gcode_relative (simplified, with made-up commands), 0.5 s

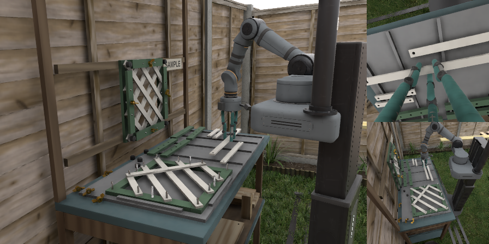R 430 -221 61, 0 0 -100, -68 74 0, 35. Base. Camera -268 1095 476, 58 -78 -22, -80 -60 -1

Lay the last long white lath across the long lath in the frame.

G91 G1 X-8.2 Y63.6 Z59.5 A0.3 B-0.3 C-6.2 S0.3
